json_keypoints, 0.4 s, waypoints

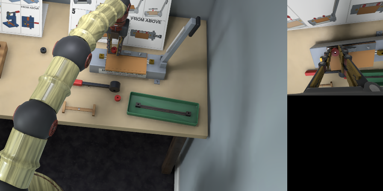R 656 -507 94, 0 1 -100, -44 -90 -1, 23. Camera -391 -116 1665, 44 -24 -86, -30 -95 11
{"arm": {"points": [656.3, -508.2, 213.8, 665.6, -488.1, 93.9, 646.7, -526.5, 93.6]}}

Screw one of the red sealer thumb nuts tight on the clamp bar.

{"arm": {"points": [657.1, -508.1, 214.6, 668.3, -483.3, 94.8, 645.3, -531.0, 94.4]}}
